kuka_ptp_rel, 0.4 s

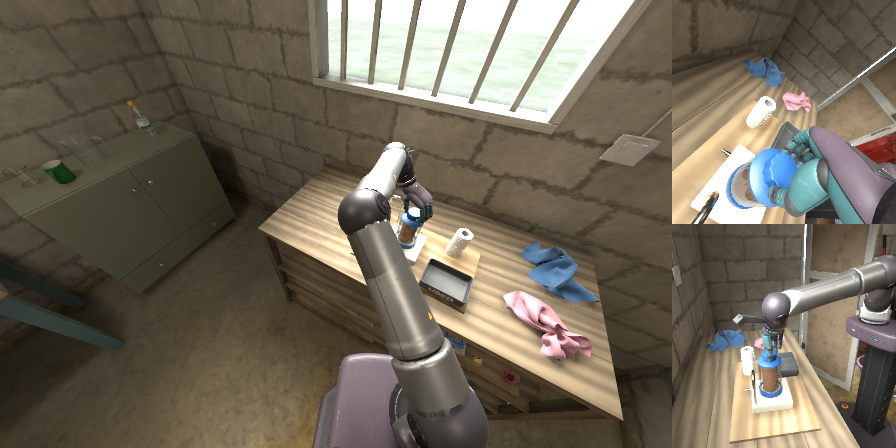R joints -34 63 -55 58 12 87 104, 632 5 213, 0 1 -100, -34 -94 0, 41, tips 16 20 124, 20 77 125, 3 76 126, -12 69 122, -28 71 109. Torso joints 733. Base. Camera 20 171 796, 65 13 -75, 20 -98 0

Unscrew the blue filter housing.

PTP_REL {A1 -3.66, A2 -15.33, A3 6.90, A4 23.73, A5 -9.67, A6 -39.50, A7 -34.43}
GRIP(26.6)
